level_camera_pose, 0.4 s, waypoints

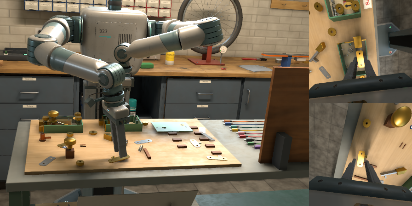R -73 552 1286, 16 99 7, -42 1 91, 38. L -99 544 1636, 0 100 0, -24 0 97, 25. Base. Camera 1481, 2 28 96, 100 -7 0
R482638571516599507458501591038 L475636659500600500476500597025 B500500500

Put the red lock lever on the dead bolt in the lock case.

R482638571516599507457500590038 L475639659500600500476500597015
